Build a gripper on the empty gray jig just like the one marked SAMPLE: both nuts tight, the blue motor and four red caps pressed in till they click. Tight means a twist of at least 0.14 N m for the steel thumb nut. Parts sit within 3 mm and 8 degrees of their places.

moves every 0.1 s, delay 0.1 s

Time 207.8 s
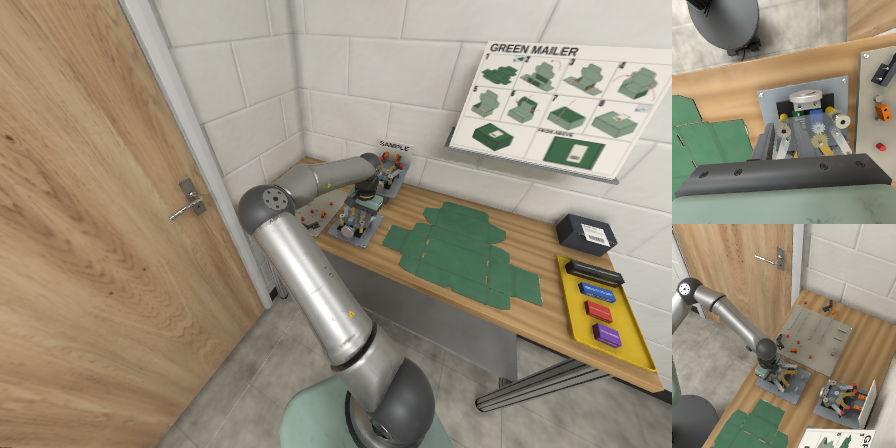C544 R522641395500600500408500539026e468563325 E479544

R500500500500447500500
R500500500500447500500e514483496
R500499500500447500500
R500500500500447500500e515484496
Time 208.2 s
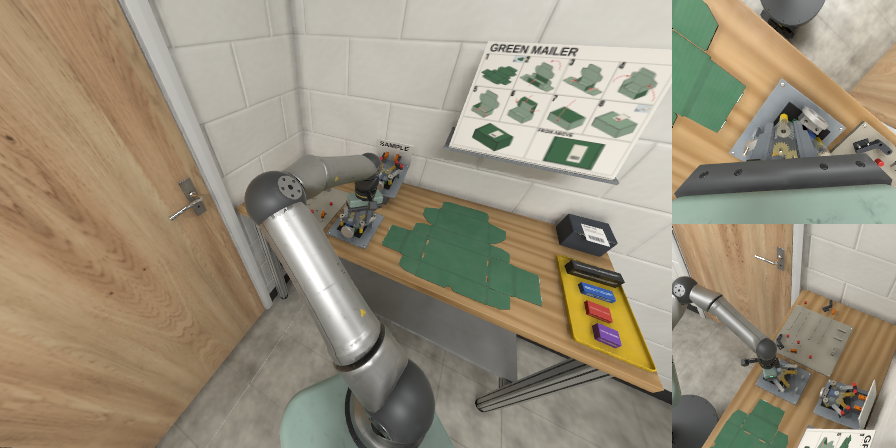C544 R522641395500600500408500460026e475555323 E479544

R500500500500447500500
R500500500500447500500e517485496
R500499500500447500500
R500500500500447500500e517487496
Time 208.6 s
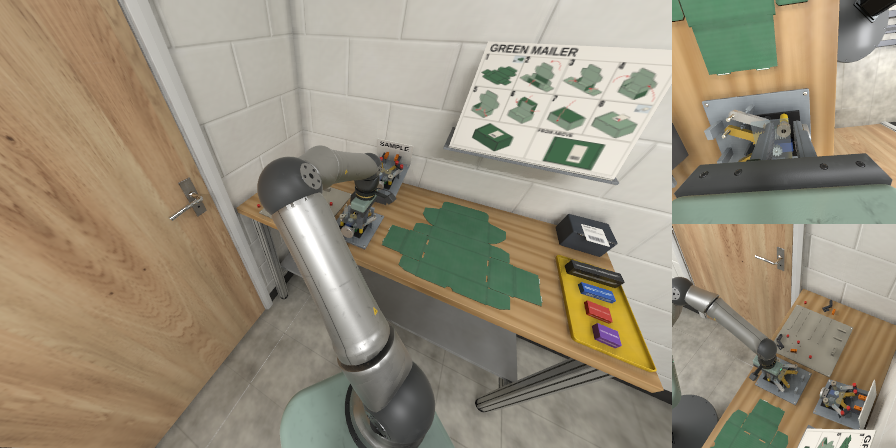C544 R522641395500600500466500406026e483548322 E479544

R500500500501447500500
R500500500501448500500e518488496
R501499500500447500500
R500500500500450500474
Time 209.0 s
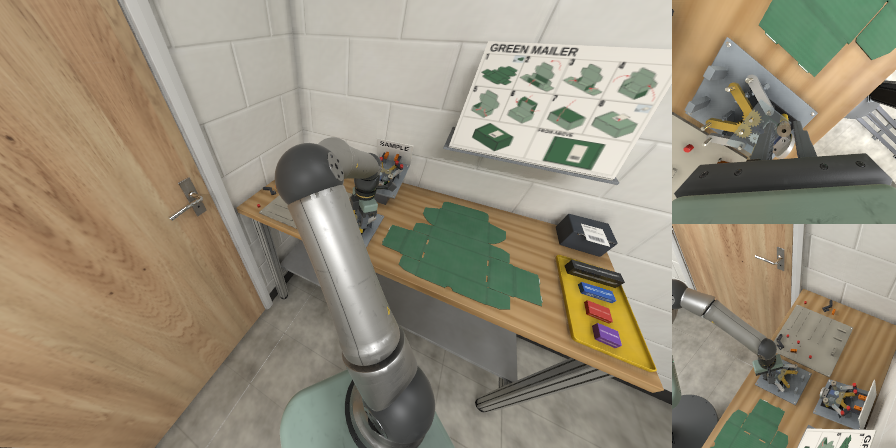C544 R522641395500600500544500410026e491543320 E479544

R500500500500470500500
R500500500500490500500
hold
R500500500500504500500
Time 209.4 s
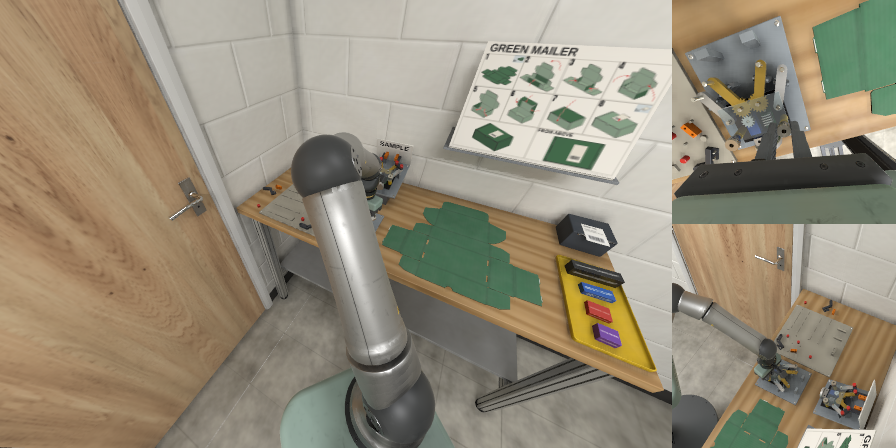C544 R522641395500600500574500433019e494541320 E479544

R500500499500523500500
R500500499500543500500
R500500500500551500500e482510502
R500500500500553500500
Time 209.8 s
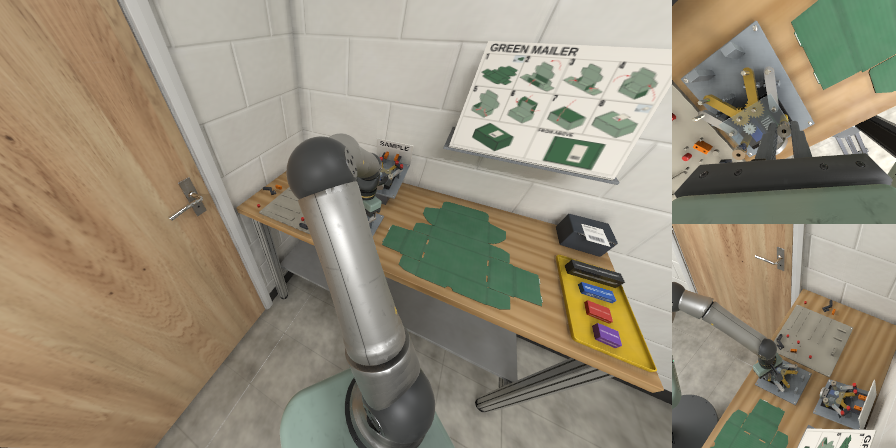C544 R522641395500600500539500408019e489544320 E479544

R500500500500554500500e480512503
R500500500500553500500
R500500500500553500500e480514504
R500500500500553500500
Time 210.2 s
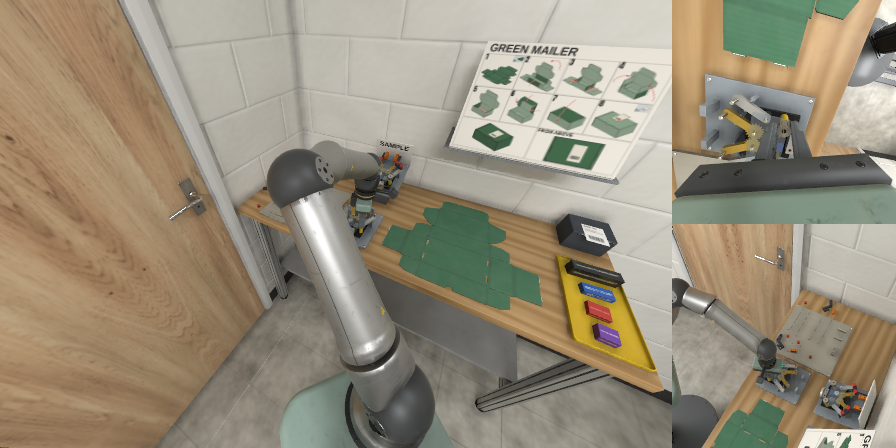C544 R522641395500600500460500408019e481549322 E479544

R500500500500553500500e481517504
R500500500500553500500
R500500500499553500500
R500500500499553500500e484519505
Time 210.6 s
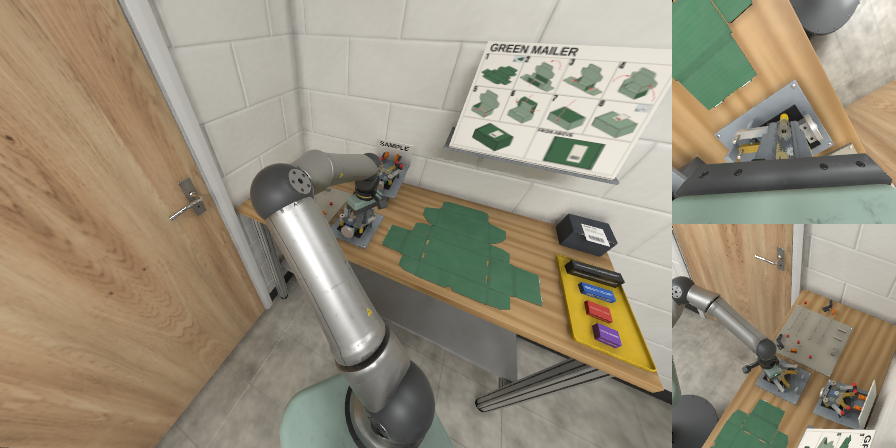C544 R522641395500600500406500466019e474556323 E479544

R500500500500553500500
R500500500500553500500e485519505
R500500500500553500500
R500500500500553500500e487519505
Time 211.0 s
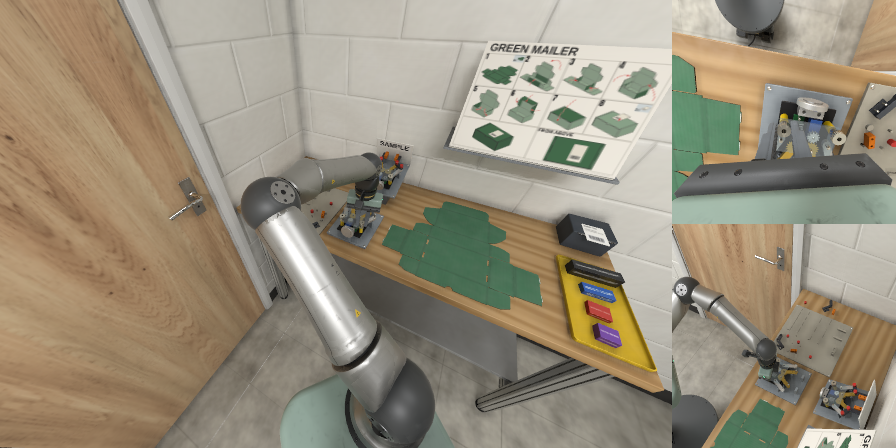C544 R522641395500600500410500544019e467564326 E479544

R500500500500553500500
R500500500500553500500e490519505
R500500500500553500500
R500500500500553500500e492519505
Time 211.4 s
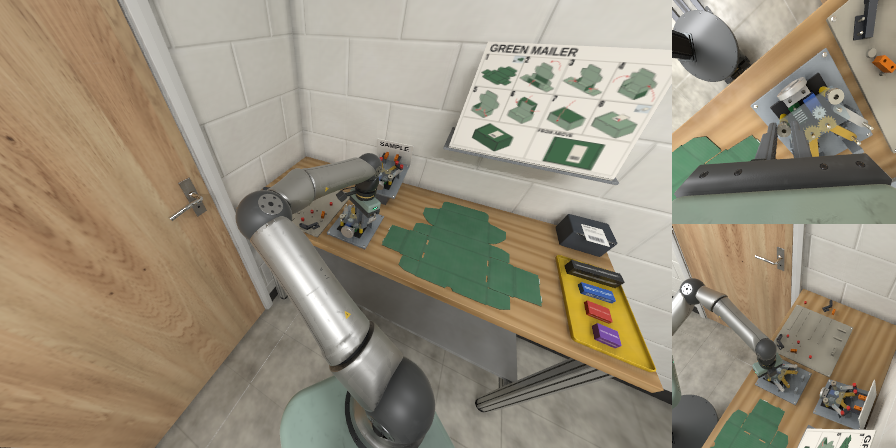C544 R522641395500600500470500595019e463572328 E479544

R500500500500553500500
R500500500499553500500e494517505
R500500500499553500500
R500500500500553500500e495517504
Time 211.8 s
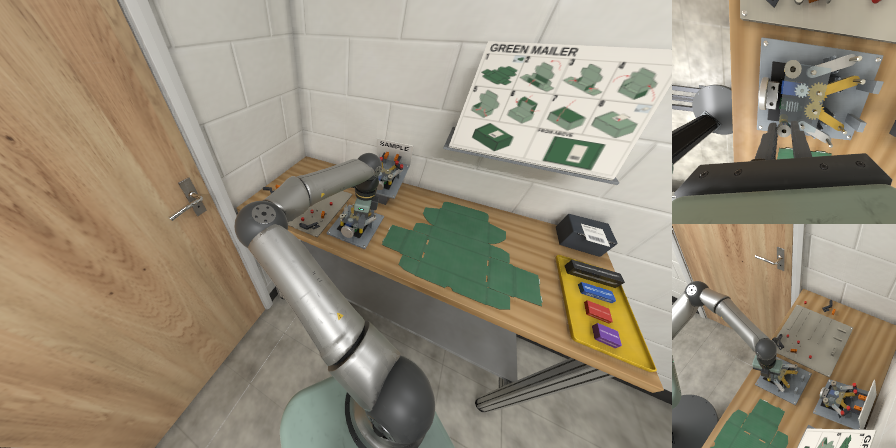C544 R522641395500600500548500588019e460580330 E479544

R500500500500553500500
R500500499500553500500e496516504
R500500499500554500500
R500500499499554500500e498513504
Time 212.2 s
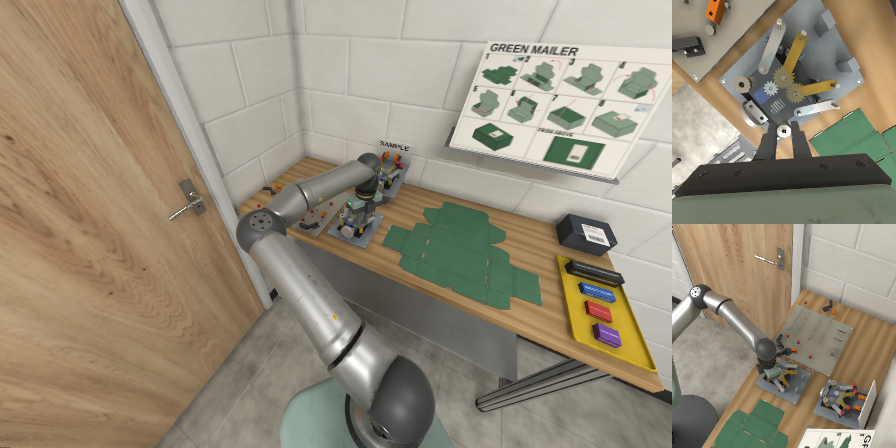C544 R522641395500600500597500525019e458586331 E479544

R500500499499553500500
R500500499500549500500e498513503
R500500499500530500500
R500500499499511500500
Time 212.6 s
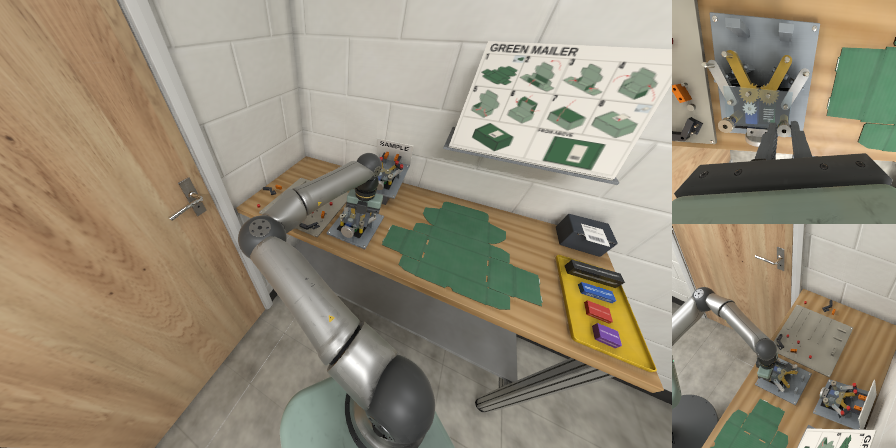C544 R522641395500600501588500453019e457591332 E479544

hold
hold
R500500499500499500510
R500500499500499500508
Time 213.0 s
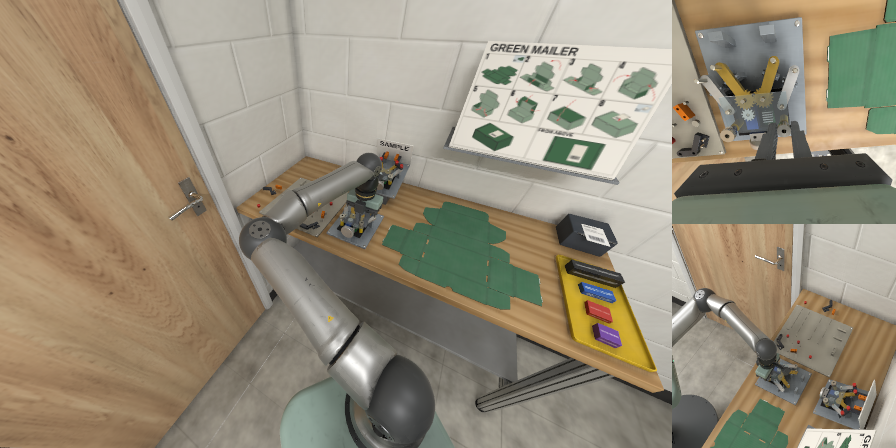C544 R522641395500600500586500449020e457591332 E479544

R500500500
hold
R500500500500496500500
R500500500500478500500
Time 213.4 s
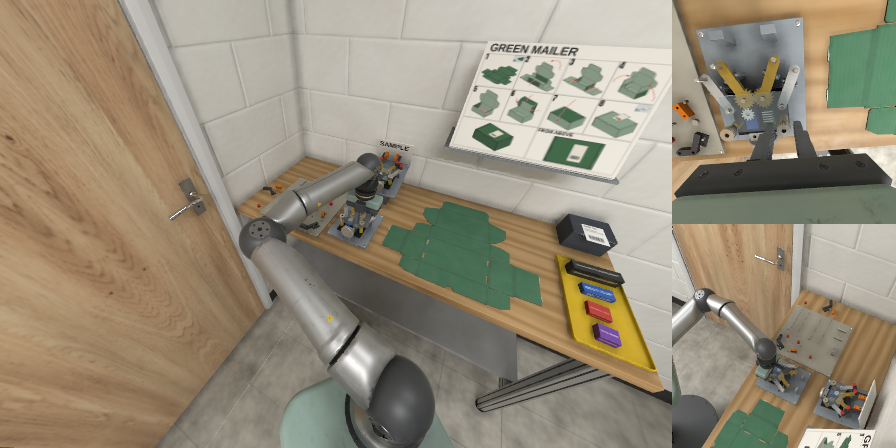C544 R522641395500600500587500451027e458591332 E479544

R500500500500459500500e501492498
R500500500500451500500
R500500500500449500500e502488497
R500500500500449500500
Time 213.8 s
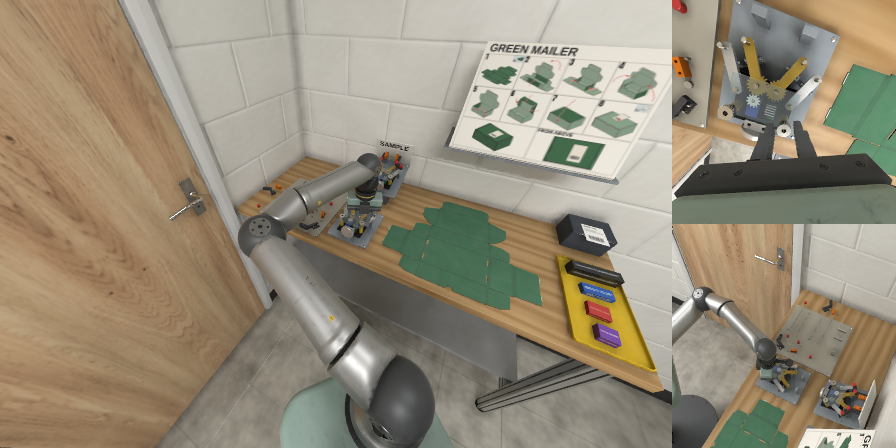C544 R522641395500600500600500509027e458586331 E479544

R500500500500449500500e503486496
R500500500500449500500
R500500500500449500500e503487496
R500500500500449500500
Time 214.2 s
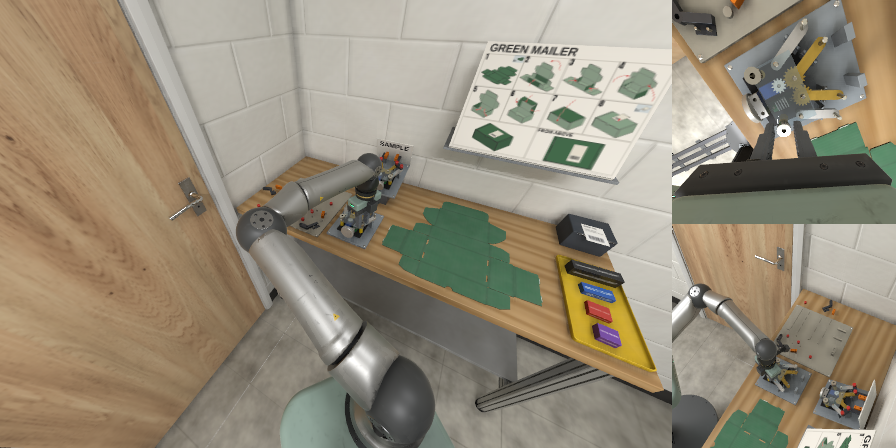C544 R522641395500600500565500576027e460580330 E479544

R500500500500449500500e505486496
R500499500500449500500
R499499500500449500500e506484496
R500499500500449500500
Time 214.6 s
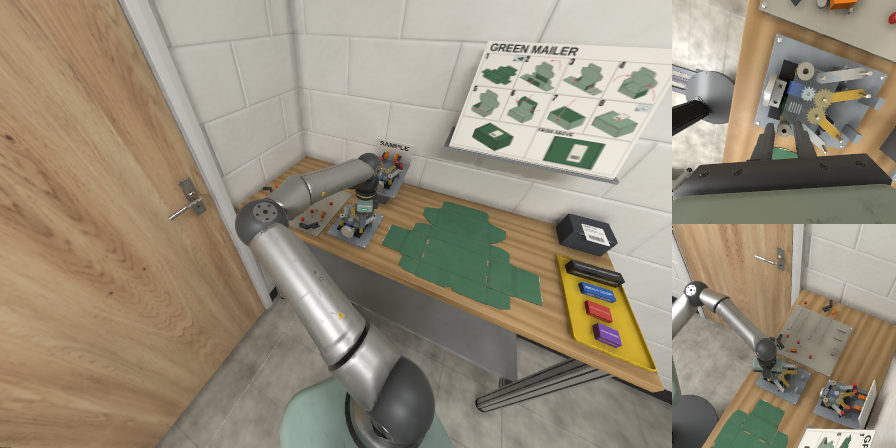C544 R522641395500600500493500600027e463573328 E479544

R500501500500449500500e508484496
R500500500500449500500
R500500500500449500500e509484496
R501499500500449500500
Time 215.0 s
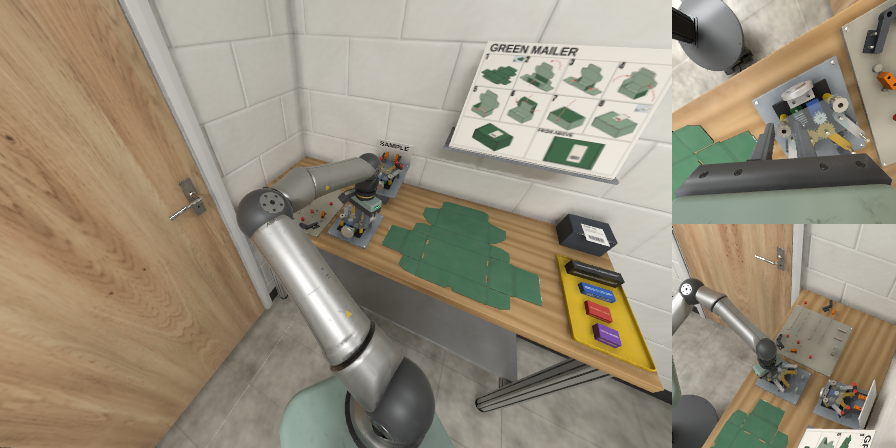C544 R522641395500600500425500566027e467565326 E479544

R501500500500452500473e511484496
R500500500500470500500
hold
hold
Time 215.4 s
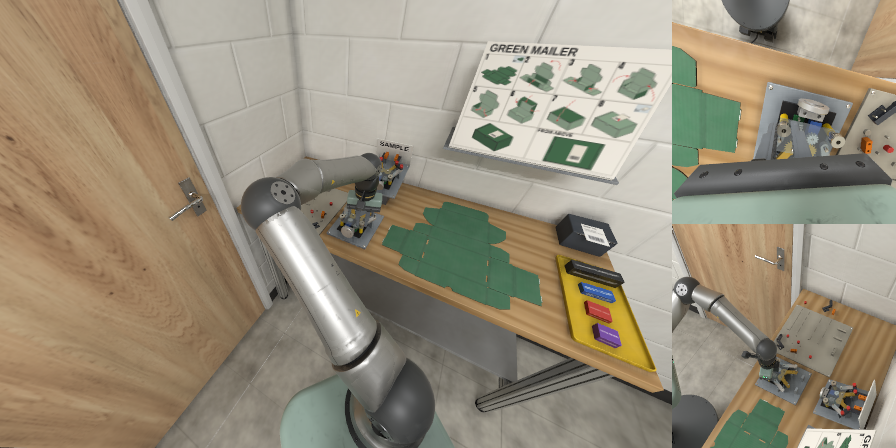C544 R522641395500600500401500516019e470561325 E479544

R500500500500504500500
R500500500500521500500
R500500500500540500500e489515503
R500500500500549500500
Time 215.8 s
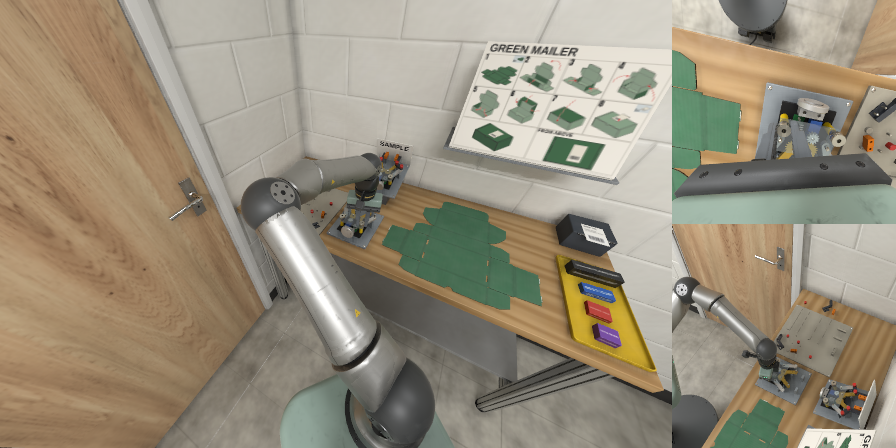C544 R522641395500600500407500537019e468564326 E479544

R500500500500550500500e489518504
R500500500500550500500
R500500500500550500500e490518504
R500500500500550500500
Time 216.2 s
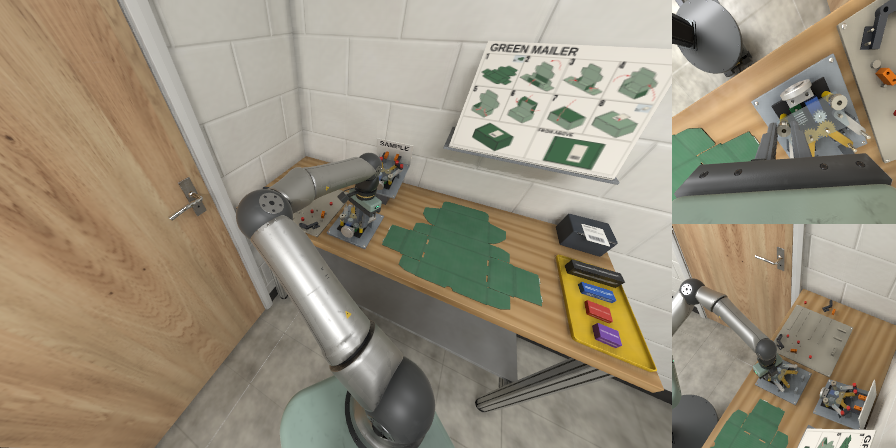C544 R522641395500600500458500591019e463572328 E479544

R500500500500550500500e492517504
R500500500500550500500
R500500500500550500500e494517504
R500500500500551500500
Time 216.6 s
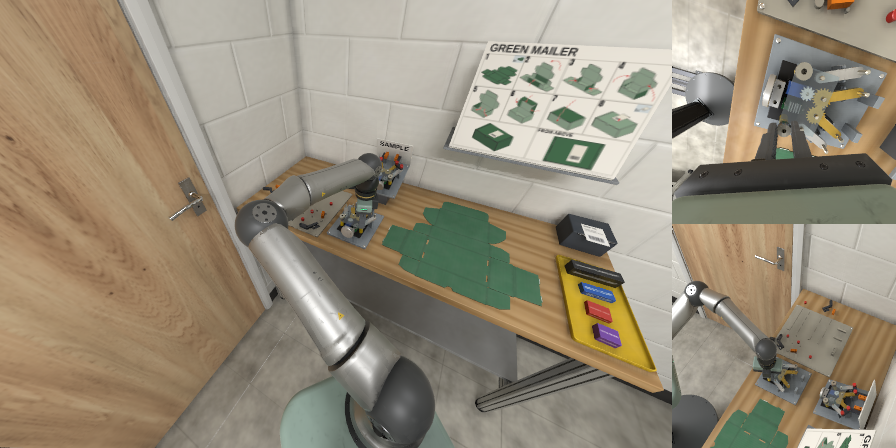C544 R522641395500600500532500595019e460579329 E479544

R500500500500551500500e495516504
R500500500500551500500
R500500499500548500500e497514504
R500501499500530500500
